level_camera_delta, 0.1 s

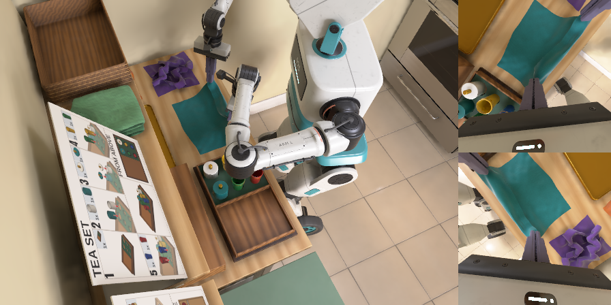R -48 1123 974, -7 98 -17, -93 0 36, 1. L 36 1122 786, -16 98 7, 36 0 93, 2. Base. Camera 1230, 2 87 49, 100 -3 0

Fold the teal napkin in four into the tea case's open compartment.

R497502499500500500499 L497501499500500500498 B500500500
